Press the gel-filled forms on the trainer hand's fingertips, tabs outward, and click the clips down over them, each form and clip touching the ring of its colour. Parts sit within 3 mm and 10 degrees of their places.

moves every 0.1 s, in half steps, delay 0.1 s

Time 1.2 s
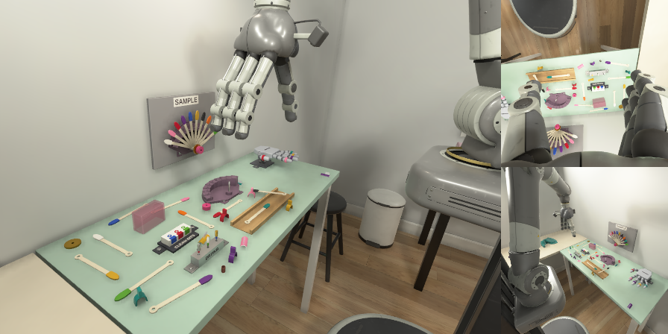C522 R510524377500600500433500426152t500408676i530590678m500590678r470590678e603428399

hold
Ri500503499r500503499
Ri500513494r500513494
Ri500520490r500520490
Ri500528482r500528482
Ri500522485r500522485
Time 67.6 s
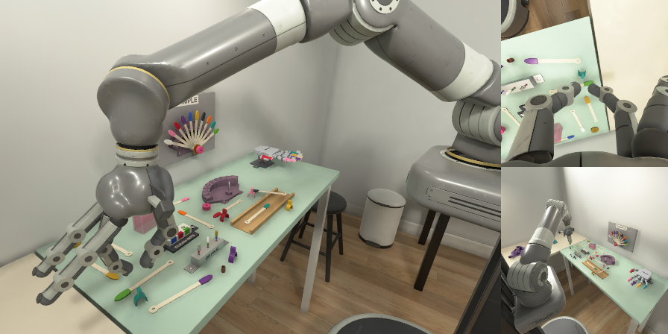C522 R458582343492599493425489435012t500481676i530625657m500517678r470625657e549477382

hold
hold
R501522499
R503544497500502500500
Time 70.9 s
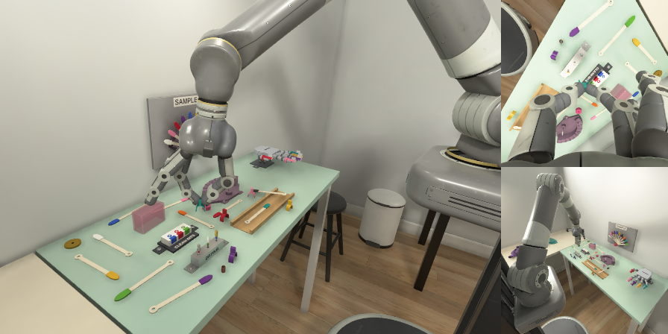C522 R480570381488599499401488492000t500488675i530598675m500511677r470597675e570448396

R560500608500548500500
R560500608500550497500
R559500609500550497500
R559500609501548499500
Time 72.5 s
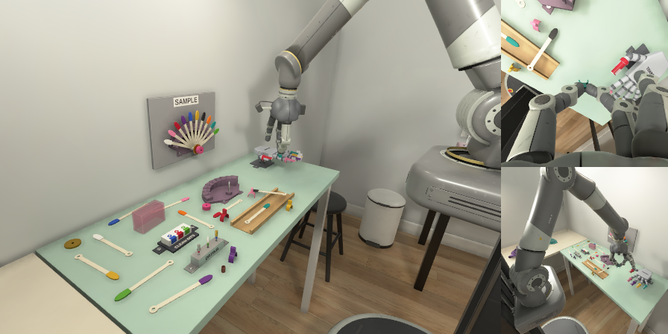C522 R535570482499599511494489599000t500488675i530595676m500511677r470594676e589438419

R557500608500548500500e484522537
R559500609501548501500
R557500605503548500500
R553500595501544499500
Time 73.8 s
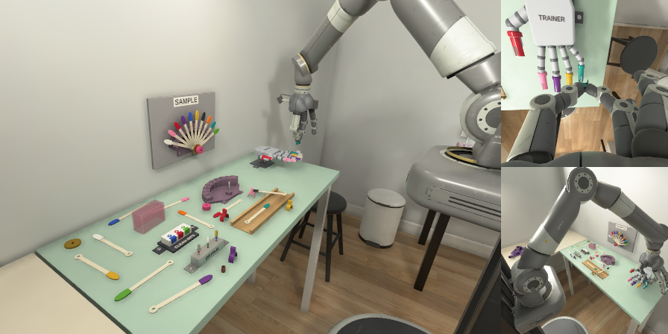C522 R556570521506599509554489584000t500488675i530595676m500511677r470594676e583449437

R487544504501504501500
R492542503
R497532500500502500500
R499522499
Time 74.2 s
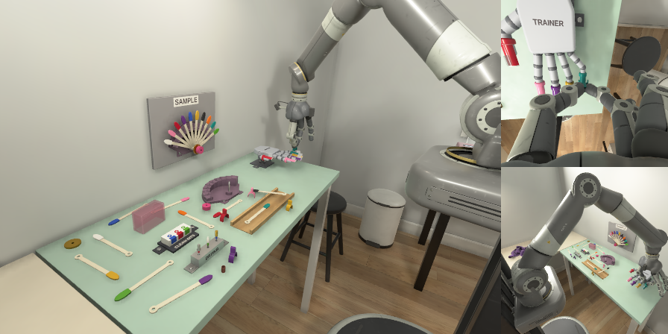C522 R554579522506599510555489583000t500488675i530595676m500511677r470594676e580453440

R499516501
R499512501
R499514501
R499518499
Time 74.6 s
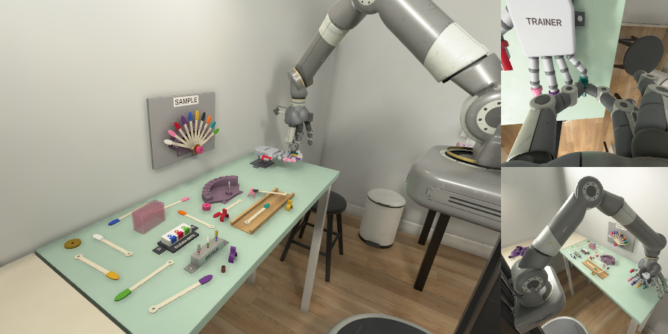C522 R554583523506599510556489582000t500489675i530595676m500511677r470594676e578455442

R499520499
R497522500
hold
hold
hold
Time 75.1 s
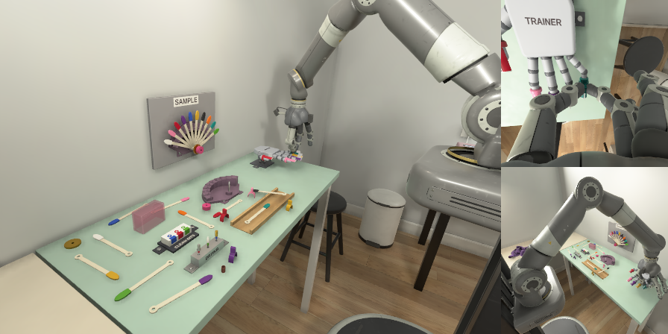C522 R554583522505599510556489582000t500489674i530595676m500511677r470594676e578456442

R500508500t500512495m500480491
R500498500t500499500m500499500
R500498500t500499500m500501500
Rt500498500m500502500
Rt500498499m500502499
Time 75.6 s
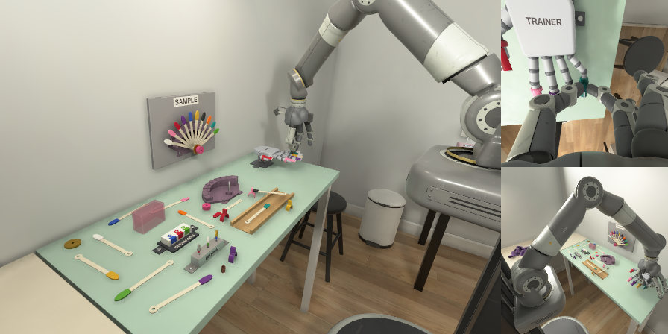C522 R554583522506599510556489582002t500487675i530595676m500513678r470594676e578455442

R499496501
R499484501
R499470499t500499500
R497450492t500498501i500512494m500501501r500513494
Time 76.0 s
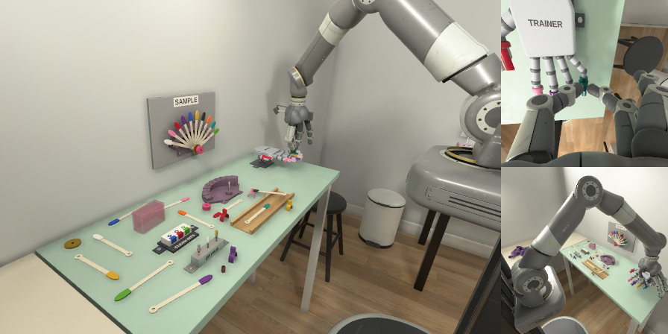C522 R553581523506599510556489582006t500486674i530595676m500515677r470594676e579455441

R491440480t500497501i500520489r500517491
R474458455t500497502i500520488m500501501r500517490
R461484429t500497501i500517488m500501500r500516489
R446498406i500512491m500501500r500514490
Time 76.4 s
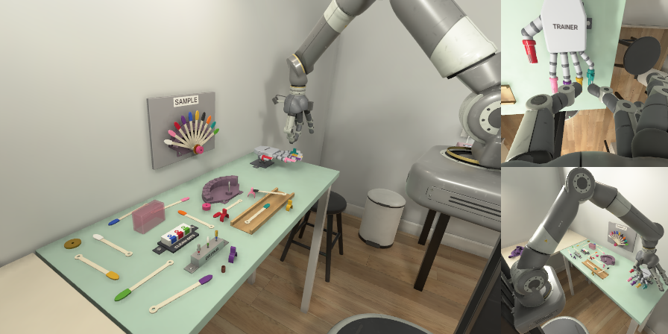C522 R549571515505599510556489582010t500483675i530614666m500516678r470611667e581449435

R439498394i500508493r500511492
R436500388i500504496r500506495
R436500388i500501499
R436500388i500505496r500501499
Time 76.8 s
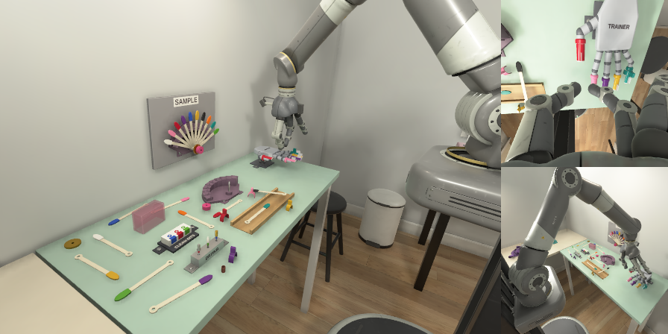C522 R536571491506599510556489582012t500482676i530620661m500517678r470623658e579445421

R436500388i500505496r500502498
R436502388
R437502389
R439500388r500503497
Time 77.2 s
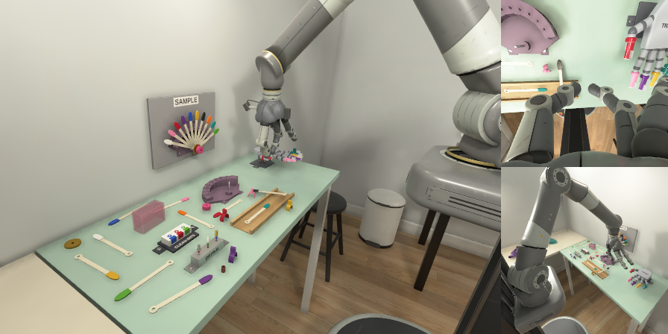C522 R521571466506599510556489582012t500482676i530624658m500517678r470622659e577443408

R437500389
R436500388
R436502388
R436506388
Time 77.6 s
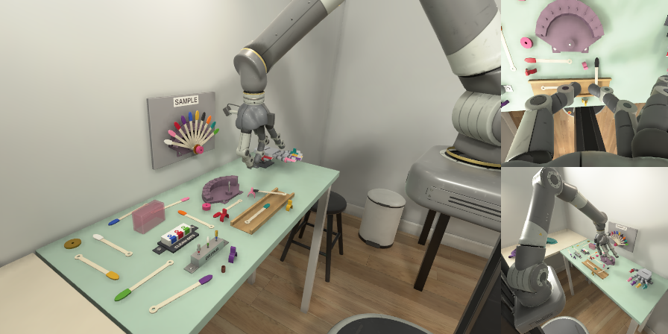C522 R507571441506599510556488582012t500482676i530623658m500517678r470622659e574444396

R439514391499498499500
R444534402
R453552419
R471546447
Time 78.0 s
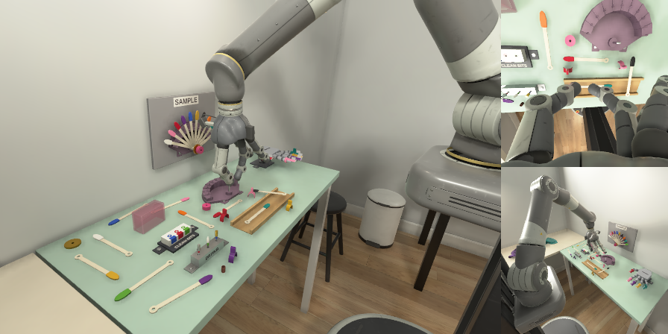C522 R494576418507599510555488583012t500482676i530623658m500517678r470622659e568451385

R485526475
R496510493i500502498
hold
hold
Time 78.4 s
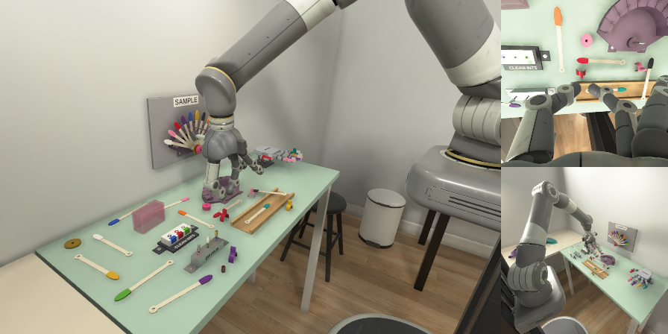C522 R491581413507599510555488583012t500482676i530623658m500517678r470622659e563456382

hold
hold
R497522503
R494544503
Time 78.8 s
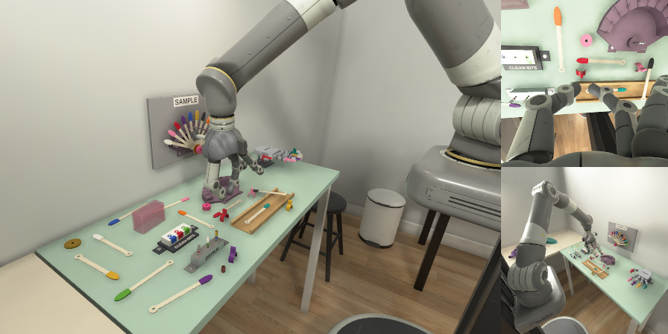C522 R491582413506599509555489583012t500482676i530623659m500517678r470622659e563455382

R496556501
R499552501
R501536501
R499520501
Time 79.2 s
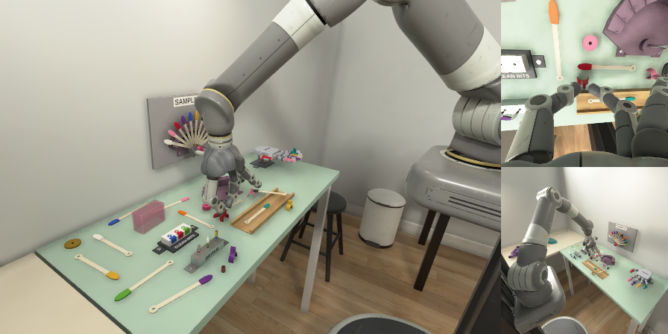C522 R490593413507599509555488583012t500482676i530623659m500517678r470622659e558461382

R500508500
hold
hold
Rt500503500i500502498m500496500r500502498
Rt500504500
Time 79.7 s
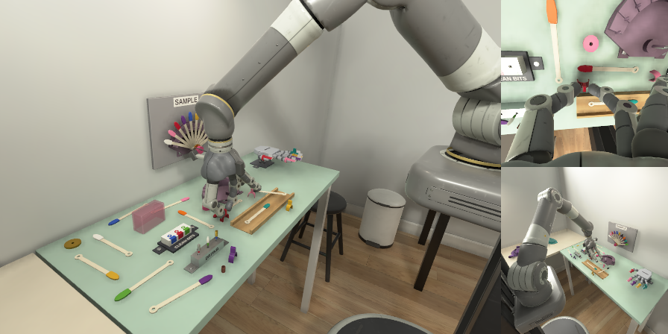C522 R490595413506599509555489583012t500482676i530623659m500517678r470622659e557463383

Rt500504500m500496500
Rt500504500m500495500r500503497
Rt500504500
Rt500499500m500499500
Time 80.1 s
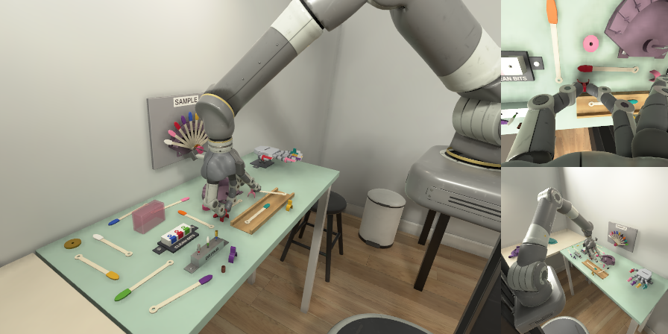C522 R490595413506599509555489583004t500485676i530622659m500513678r470621660e557463383

Rt500509496i500501499m500486493r500502498
Rt500518491i500497502m500472484r500498501
R500498500t500525487i500494505m500464478r500495504
R500488500i500492506r500493505
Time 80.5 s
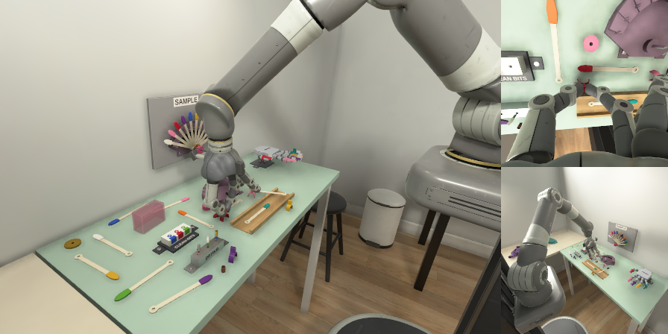C522 R490595413506599509555489583000t500487675i530618663m500510677r470617663e557463383

R500470503i500494504r500495504
R503438508i500496503r500497502
R507412518i500499501r500499500
R519406546
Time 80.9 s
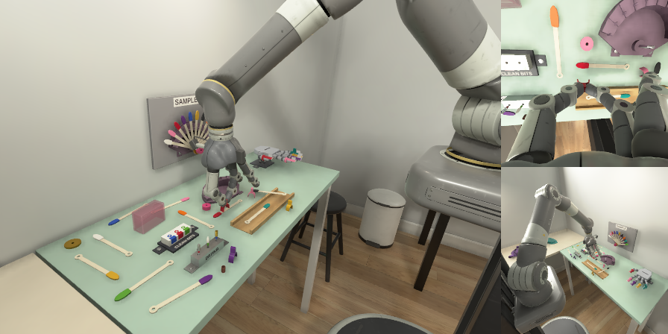C522 R490585414506599510555489583000t500488675i530607671m500510677r470608670e561459383

R531416574
R540446600
R544478612499498499500
R546496617
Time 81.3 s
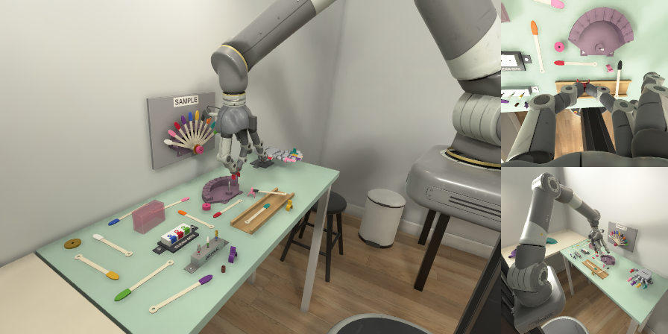C522 R496570429506599509555489583000t500488675i530609670m500510677r470603674e569449390

R546498619
R547500618
R547500618
R547500618
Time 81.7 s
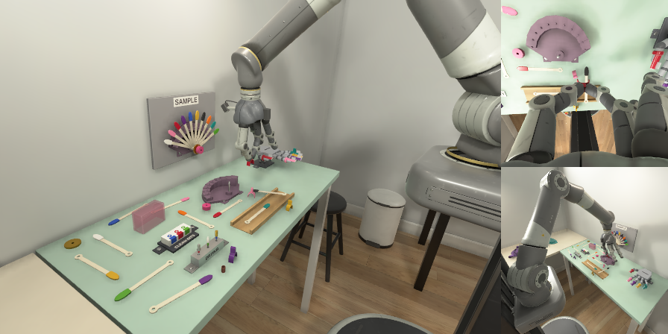C522 R508570459506599509554489583000t500488675i530609670m500510677r470602674e571447402

R547500618501498501500
R547500618
R546500617
R541498604
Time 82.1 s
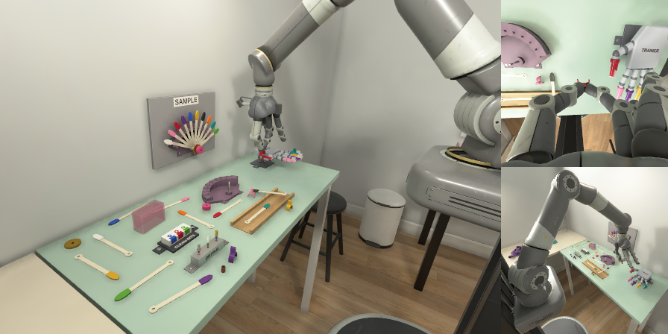C522 R517570482506599509553489584000t500488675i530609670m500510677r470602674e572449415

R535500584
R522500555
R510498527
R503500508
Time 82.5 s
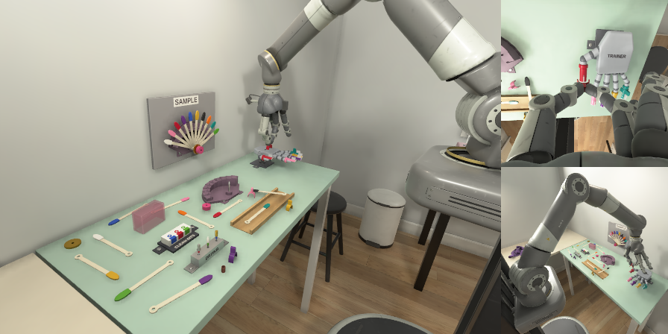C522 R525570501506599509554490584000t500488675i530609670m500510677r470602674e572452426

hold
R500500500501500499500
hold
hold
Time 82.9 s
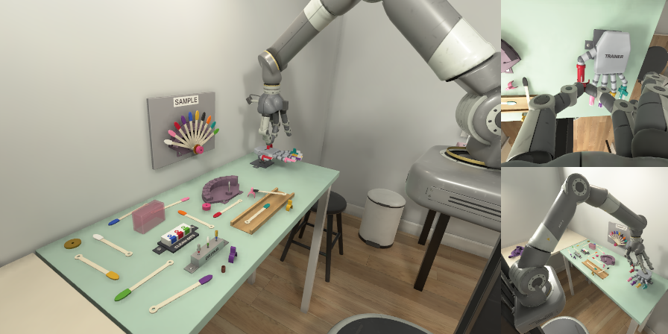C522 R525570502506599510553489584000t500488675i530609670m500510677r470602674e572452426

R493516502500502500500
R487532504501504501500
R487542504
R493540502
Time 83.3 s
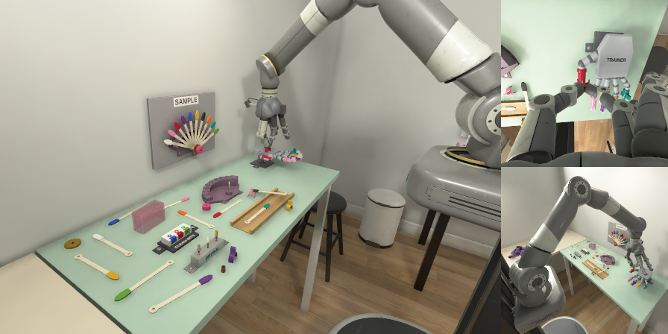C522 R524574503506599510555488583000t500488675i530609670m500510677r470602674e570454427

R497532503500502500500
R499524501
R497516500
R497510500500500503500
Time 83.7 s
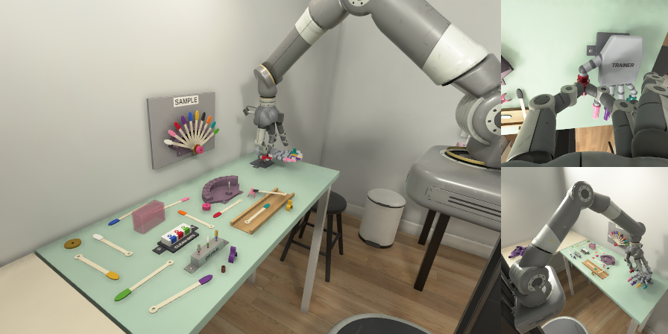C522 R523581503507599510556488582000t500488675i530609670m500510677r470602674e567458429

R499512501
R497518500
R497520500
R497522500
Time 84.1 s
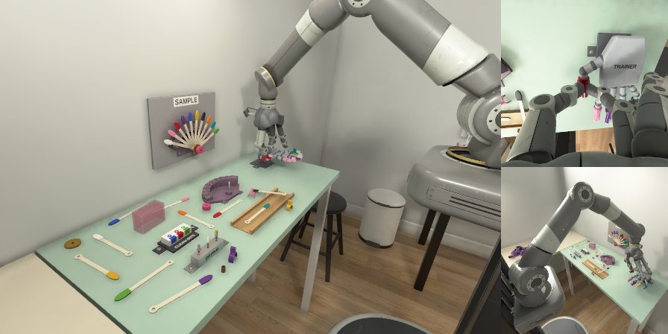C522 R523582503505599510556489582000t500489674i530609670m500511677r470602674e567459430

hold
hold
hold
R499524501t500527485i500499500m500456471r500505497
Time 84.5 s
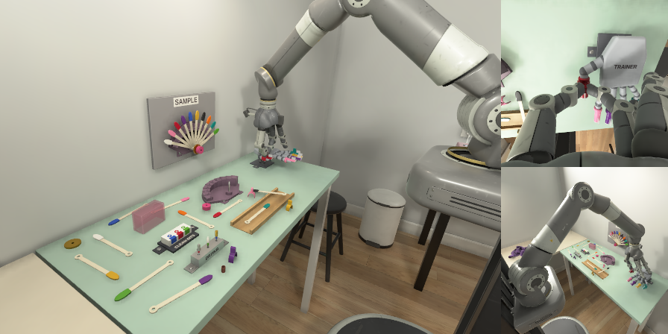C522 R523583503505599510556489582000t500489674i530609670m500511677r470602674e567459429

R499528501t500528484m500454469
Rt500528483i500499500m500453468
Ri500495503
Ri500493504
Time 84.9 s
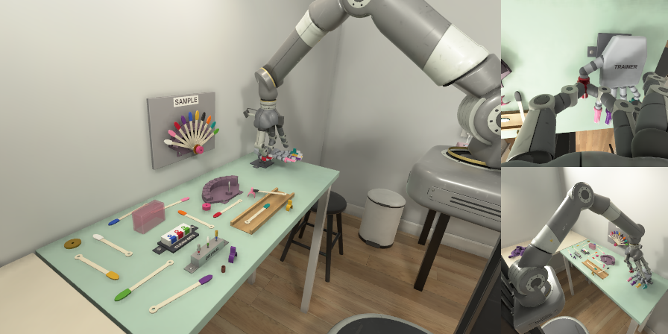C522 R523583503505599510556488582000t500490673i530607670m500511676r470606671e567460430

hold
hold
R497510500t500515493i500501500m500474487
R499496501t500500501i500503499m500499500
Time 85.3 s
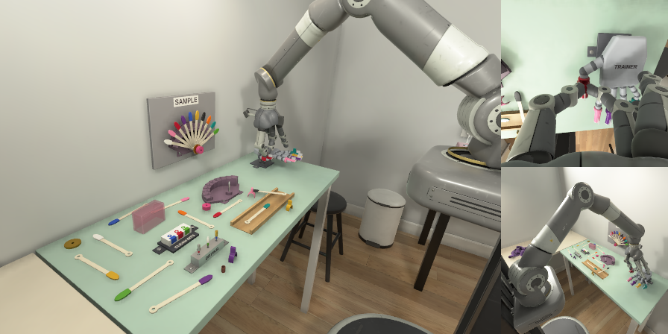C522 R523583503505599511556488582000t500490673i530601674m500511676r470607671e567460429

R499494501t500498500m500501500
Rm500501500
Rt500499499
R500496500t500500499i500500499
